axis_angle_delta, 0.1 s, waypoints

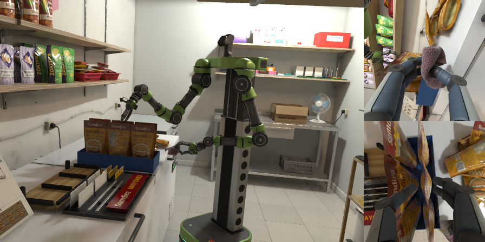R 731 -192 1139, 32 -28 -91, -65 -76 0, 33, tips 0 -25 145, 12 25 147, -12 25 147. L 365 -80 947, 73 -69 0, -9 -8 -99, 1, tips 0 13 145, 12 -6 147, -12 -4 146. Base. Camera 1457 1576 1477, -55 -82 -17, -83 55 6

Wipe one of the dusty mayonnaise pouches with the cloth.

right position: 0.0 0.1 -3.7; rotation: -0.06 -0.99 0.14 0.3; gripper: 2.7; thumb: 0.0 0.5 -0.1; index: 0.0 -0.4 -0.1; middle: 0.0 -0.4 -0.1
left position: 0.0 0.0 0.0; rotation: -0.22 0.44 0.87 0.3; gripper: 0.0; thumb: 0.0 -2.4 -1.2; index: 0.0 1.9 -1.0; middle: 0.0 1.7 -0.8
base: 0.0 0.0 0.0
